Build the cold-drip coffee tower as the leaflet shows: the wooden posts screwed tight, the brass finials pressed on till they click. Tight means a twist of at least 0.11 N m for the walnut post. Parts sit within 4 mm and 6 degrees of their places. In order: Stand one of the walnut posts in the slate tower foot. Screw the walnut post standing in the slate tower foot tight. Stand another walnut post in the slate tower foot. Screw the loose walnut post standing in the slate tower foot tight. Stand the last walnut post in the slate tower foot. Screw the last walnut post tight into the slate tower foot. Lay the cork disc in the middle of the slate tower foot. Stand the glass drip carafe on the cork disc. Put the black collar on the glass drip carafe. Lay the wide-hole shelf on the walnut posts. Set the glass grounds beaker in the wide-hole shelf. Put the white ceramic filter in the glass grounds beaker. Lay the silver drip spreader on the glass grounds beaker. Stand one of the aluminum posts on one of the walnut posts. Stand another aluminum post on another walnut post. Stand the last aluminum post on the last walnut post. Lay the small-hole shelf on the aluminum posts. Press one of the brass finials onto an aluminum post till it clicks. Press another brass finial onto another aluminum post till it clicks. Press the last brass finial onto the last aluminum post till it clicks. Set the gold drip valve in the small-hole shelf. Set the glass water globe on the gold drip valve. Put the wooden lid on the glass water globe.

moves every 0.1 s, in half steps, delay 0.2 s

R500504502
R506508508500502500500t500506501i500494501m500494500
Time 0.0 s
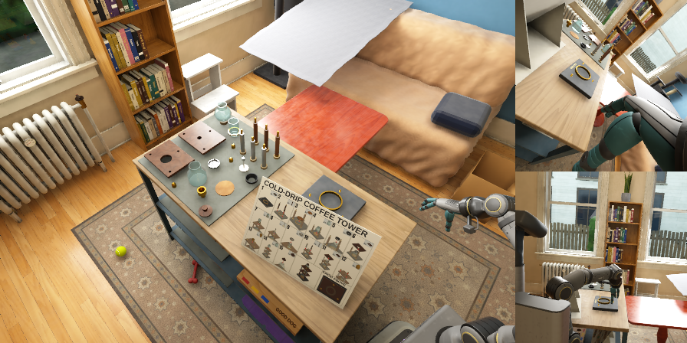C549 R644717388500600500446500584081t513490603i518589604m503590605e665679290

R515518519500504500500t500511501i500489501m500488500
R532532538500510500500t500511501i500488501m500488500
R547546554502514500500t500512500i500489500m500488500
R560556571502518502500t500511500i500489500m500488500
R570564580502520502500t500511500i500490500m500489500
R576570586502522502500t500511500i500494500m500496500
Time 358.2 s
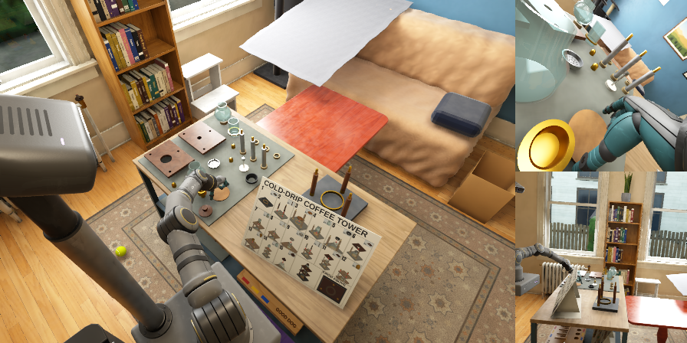C549 R454760449501600501565498576061t513489603i513589604m505537563e443679359

hold
hold
Rt500502501
hold
hold
Ri500499500
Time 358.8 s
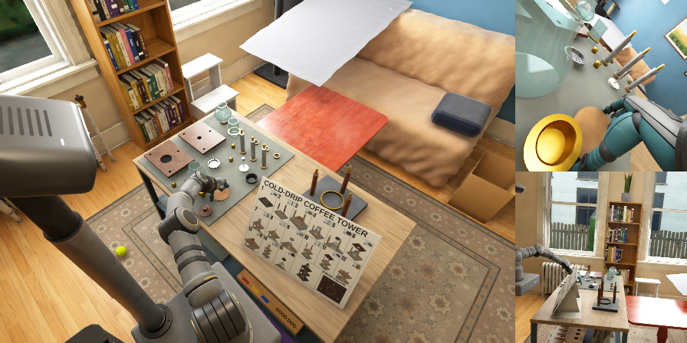C549 R454762449500600501565499576062t512489603i513589604m505537563e444680359

hold
hold
Rt501506502i500494502
Ri500489499
Ri500489498
Ri500490496
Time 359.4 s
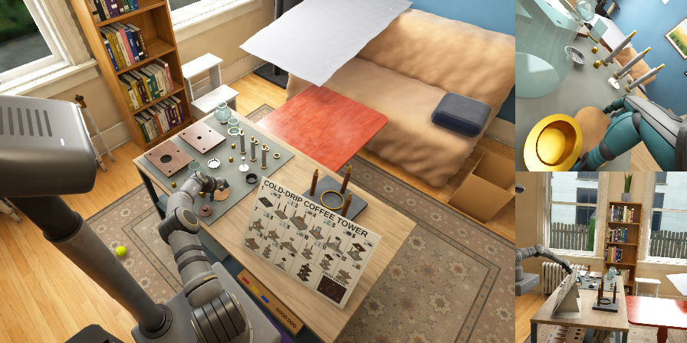C549 R454762449500600501565499576061t512489603i513588604m505537563e444680360

Rt501503501i500493497
Rt501508502i500493503m500500499
Rt500515503i500487504m500500497
Rt500520504i501483503
Rt500520504m500500497
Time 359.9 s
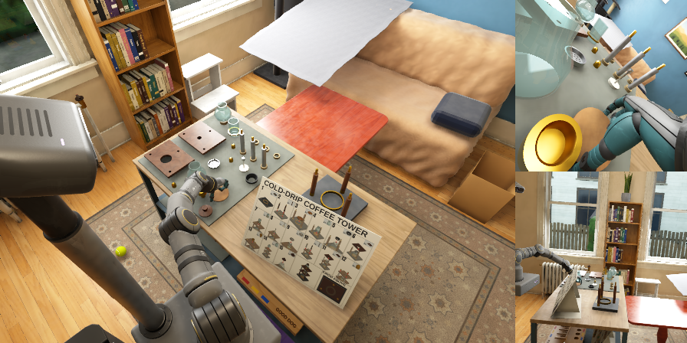C549 R454762449500600501565499576057t512489603i512581602m505537562e444680360

Rt501521504i502481497m500500497
hold
Rm500500497
hold
hold
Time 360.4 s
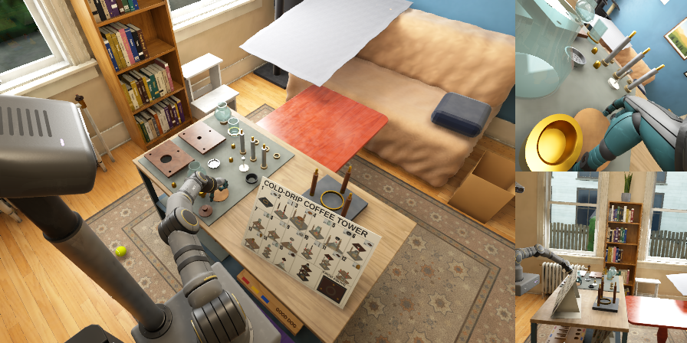C549 R454762449500600501565499576056t512489603i513579601m505537557e444680360

Rt500517504i500487500m500500498
Rt500515503i500490500m500500498
Rt500512503i500492500m500500498
Rt500511503m500501498
Rt501510503i501493501m500501499
R500512504t501509503m500500501
R500500504t500508503
R500486504t500507502i500494500m500499502
R500474504m500500502
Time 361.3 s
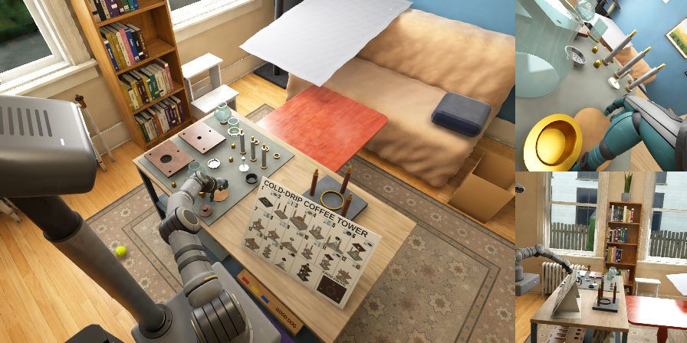C549 R454762449500600501565500576058t512488603i513580601m505537554e444680360

R500466504m500500502
R500476504t500505501m500500502
R500488504t500503501
Rt500501500i500501497m500500506
Rt500503497i500498494
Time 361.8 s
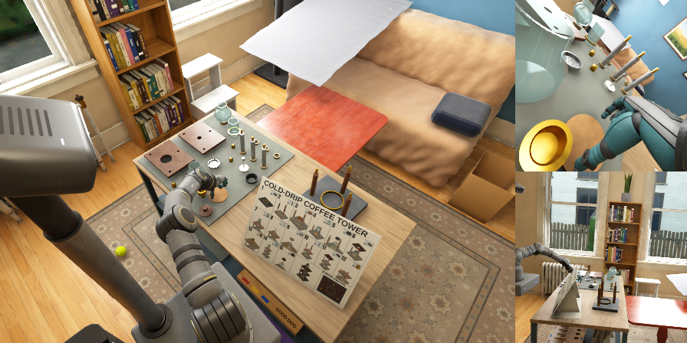C549 R454756449501600501565499576047t512496605i513574601m505537557e443676358

Rt501502498i500498494
Rt500503496i500497494
Rt500504494i500496496
Rt500504494i500496497
Rt500504494i500496499
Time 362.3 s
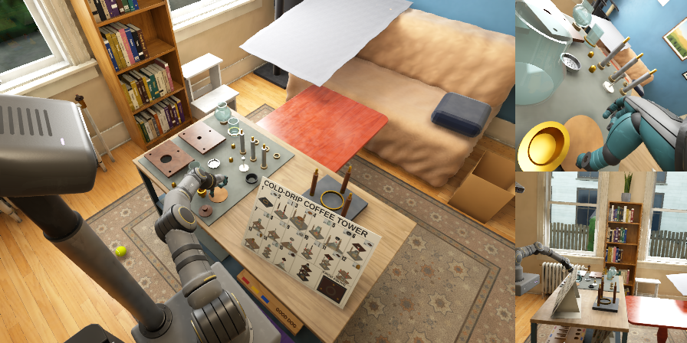C549 R454756449501600501565498576041t513500602i513571593m505537562e442676358

Rt500504494i500496500
R500504506500504500500t500499501i500510509
R500500506500510500500t500494508i500516514
R498498506500516500500t501486509i500517511
R498496506498516500500t501488505i501510503
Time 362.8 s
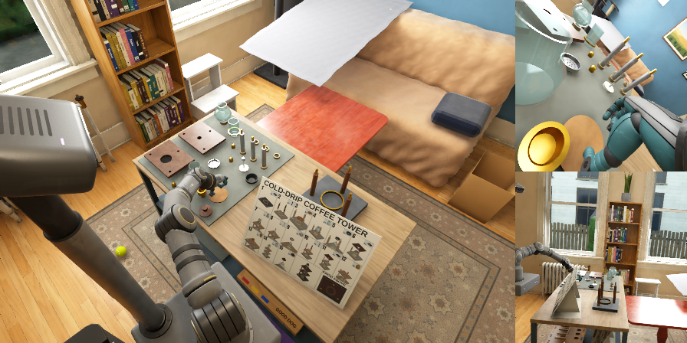C549 R454756449501600501566498575038t513504596i513572598m505537562e442676358

R498498506498514500500t500491500i501506499
Rt499496499i500503499
hold
R500504504500502500500
hold
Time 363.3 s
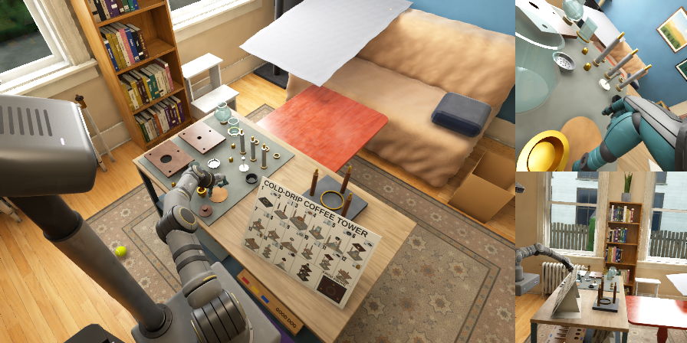C549 R454755449501600501572499569059t513490603i513587604m505537562e443678359

hold
hold
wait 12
R494516502
R490528495
R488540493
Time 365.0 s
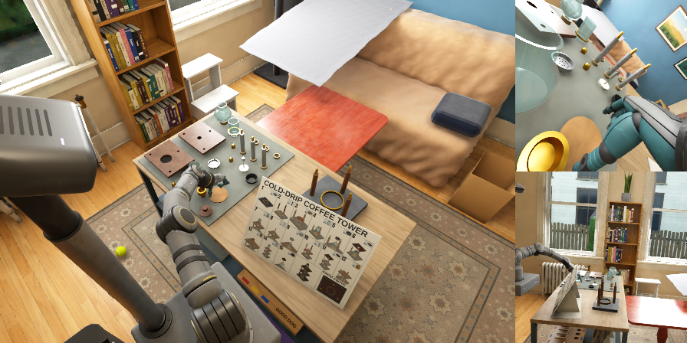C549 R454755449501600501573499569061t513490603i513589604m505537562e443678359

R490544493
R494542498
R496536502
R498524504
hold
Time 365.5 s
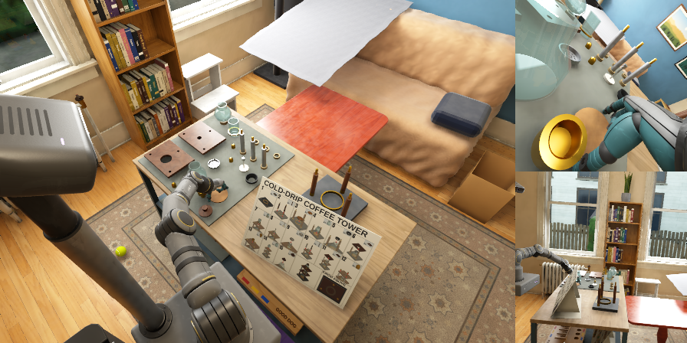C549 R452761447501600501573499569061t512489603i513589604m505537562e441681358

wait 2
Rt501501500
hold
Rt502501500
hold
Ri501499500
Rt502502500
Rt503503501
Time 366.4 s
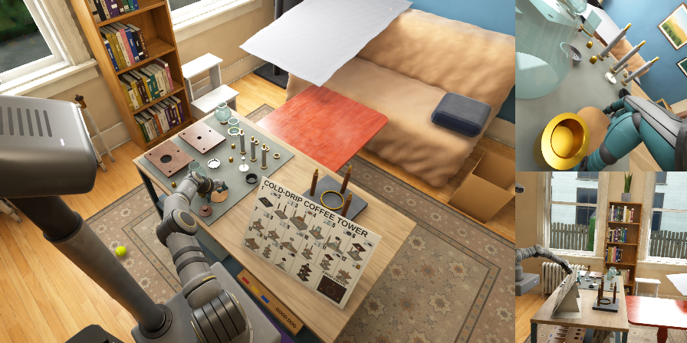C549 R452762447500600501572500569062t512489602i513589604m505537562e442681359

Rt503505501
Rt503506502
Rt503508503
Rt503508503
Rt503508502i500501500
Rt503507501
Rt503506501i500501500
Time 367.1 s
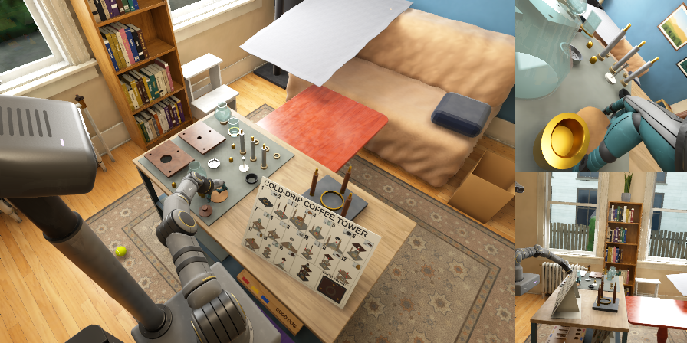C549 R452761447500600501572499569060t512490603i513588604m505537562e442681359

Rt504505501i501501500
Rt502506503i500498501
Rt501509500i500495502
Rt501511498
Rt501511498
Rt501510495i500495501
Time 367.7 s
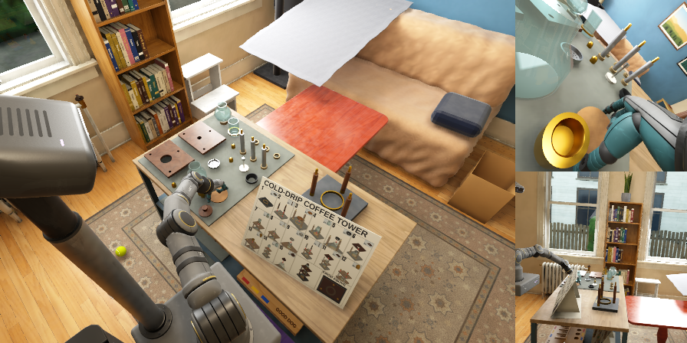C549 R452761447500600500572500569060t512491603i513589604m505537562e442681359

Rt500509501i500494502
Rt500512504i500486503m500500498
Rt500516505i501479505m500500497
Rt500517503
Rt500520499i501480504m500500497
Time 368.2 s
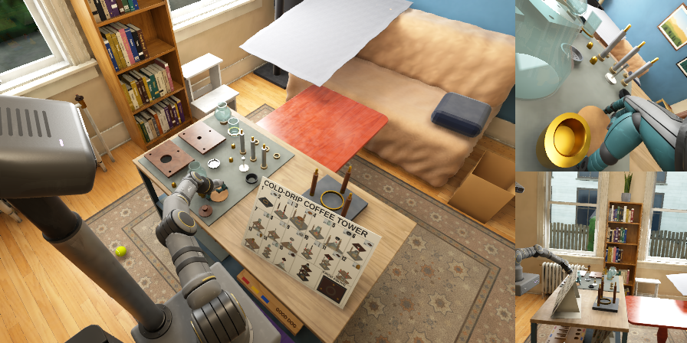C549 R452761447500600501572500569053t513497602i512588604m505537561e442681359

Ri500482503
Rm500500497
Rt500516498i500485503
Rt500509498i500491502m500500497
hold
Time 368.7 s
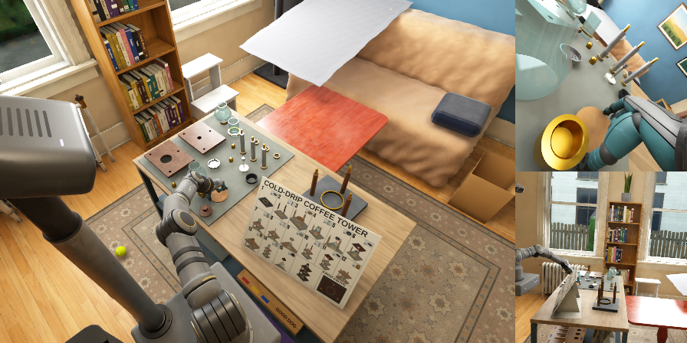C549 R452761447500600501572499569052t513498603i513587604m505537557e442681359

Ri500491503m500500501
hold
Rt500509500
hold
Rt500508500
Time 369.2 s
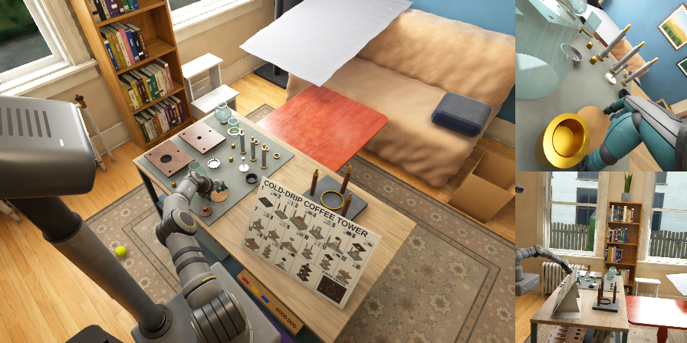C549 R452761447500600501572500569052t513498602i512589604m505537557e442681359

Rm500500499
Ri501491503m500500498
Rt500507500
R502512504i501492502
R502500504m500500501
R502486504i500493502
R500472504t499506500
R500470504m500500501
Rt500502500m500500501
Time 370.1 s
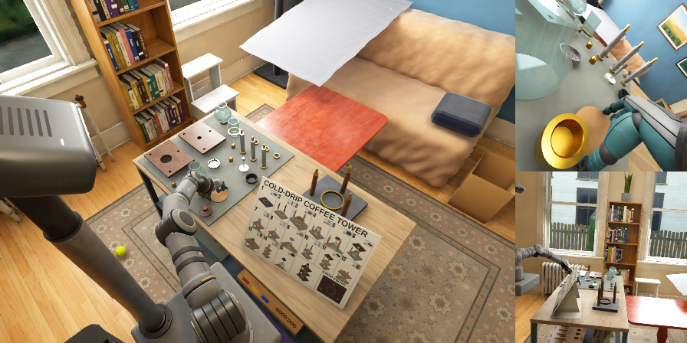C549 R452760447500600501573499569047t513500602i513583606m505537556e441679358

hold
R500500506t500499496i499503498m500500506
Rt500501494i500502498
Rt500502494
Rt500504494i500501498
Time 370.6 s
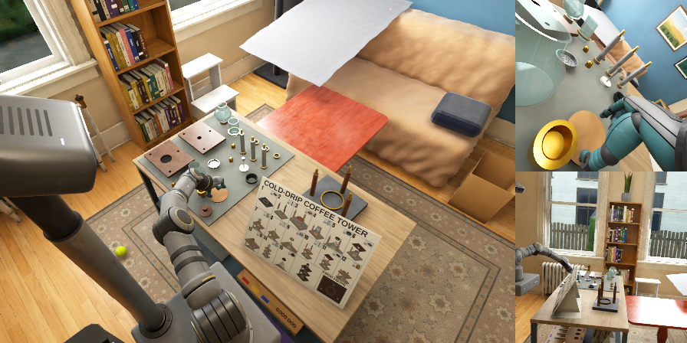C549 R452756447501600501573499569042t513503600i513579607m505537560e441677358

Rt500505494i500497493
Rt500505496
Rt500504498i500497494
Ri499498495
R500502504t500494508i500504505
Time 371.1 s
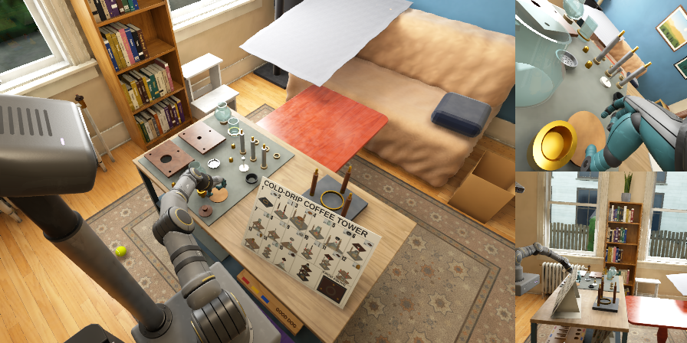C549 R452756447501600501573499569034t513510591i513576600m505537562e441677358

R498496504t500488513i500511507
Rt501480510i501513505
R498498504t502484504
R500502504t500491500
hold
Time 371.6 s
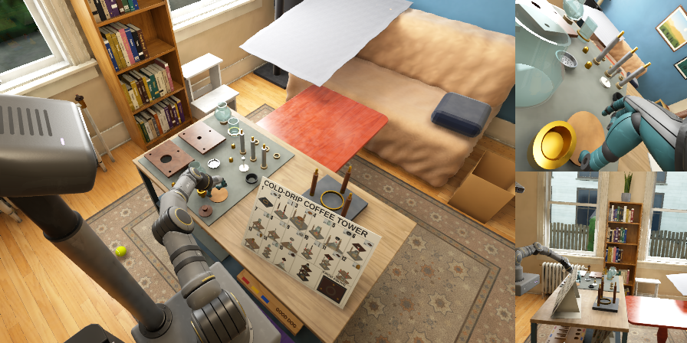C549 R452755447501600501573499569054t513496603i513588604m505537562e441676357

Rt499498500
Rt499499500
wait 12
R500516506
R500528506
R500540506
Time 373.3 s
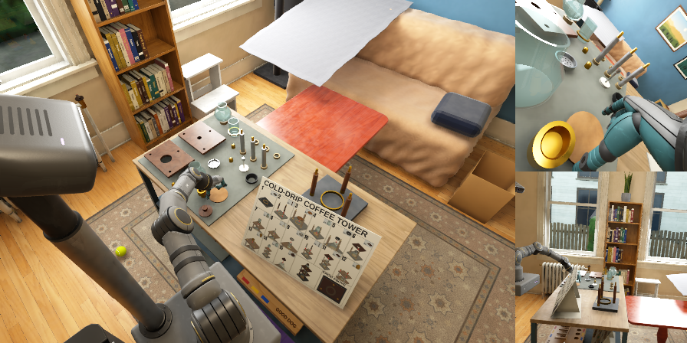C549 R452755446501600501573499569060t513490603i513587605m505537562e440676357

R500544506
R498540506
R500534506
hold
R500516506i500502499
